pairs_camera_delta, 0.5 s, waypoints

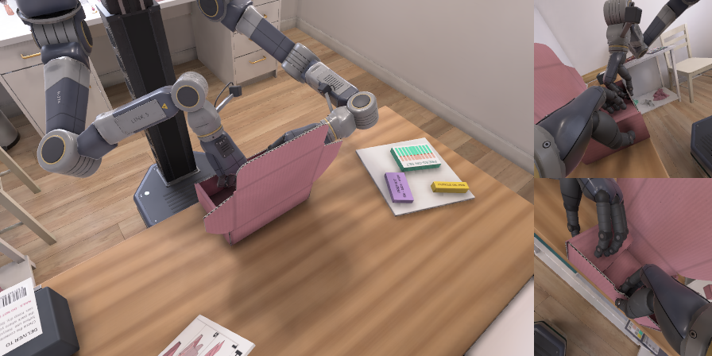R -89 -6 772, -13 50 86, 72 64 -27, 0, tips 15 38 124, 21 51 125, 4 49 123, -12 46 121, -28 50 109. L 28 -51 793, -54 51 67, 72 -13 68, 50, tips 15 -17 124, 21 -78 125, 4 -85 125, -12 -85 122, -28 -79 109. Base. Camera 639, 2 -63 -77

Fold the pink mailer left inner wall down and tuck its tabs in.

R: position x=-1 y=+3 z=+4 rotation rx=+0.2 ry=-0.5 rz=+0.1 thumb thumb_x=-2 thumb_y=+31 thumb_z=-16 index index_x=-3 index_y=-25 index_z=-14 middle middle_x=+0 middle_y=-3 middle_z=-1 ring ring_x=+0 ring_y=-2 ring_z=-1 little little_x=+0 little_y=+0 little_z=+0 | L: position x=+3 y=+7 z=+12 rotation rx=+7.8 ry=+4.5 rz=-2.2 grip=-5 thumb thumb_x=-1 thumb_y=-6 thumb_z=+0 index index_x=+0 index_y=-1 index_z=+0 middle middle_x=+0 middle_y=+0 middle_z=+1 ring ring_x=+0 ring_y=+2 ring_z=+0 little little_x=+0 little_y=+1 little_z=+0 | base forward=+0 left=+0 turn_left=+0.0
